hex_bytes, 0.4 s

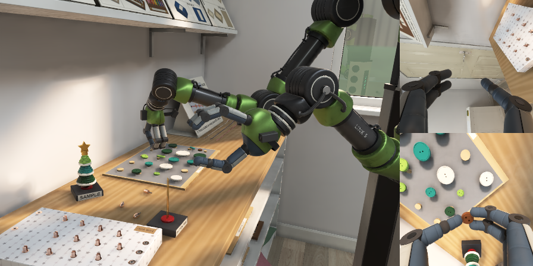R -142 351 1070, -1 100 1, 55 1 -83, 10, tips 0 -15 129, 12 15 130, -12 11 130. L 6 173 570, -96 13 -26, 13 99 3, 53, tips 0 35 145, 12 -35 146, -12 -35 146. Base. Camera 1265, 1 26 96, 100 -4 0

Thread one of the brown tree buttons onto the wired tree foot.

624C447797FD7E77EBFFF8008008008008008008008008007FC80180280080080093E800800800800800800800800800800800800
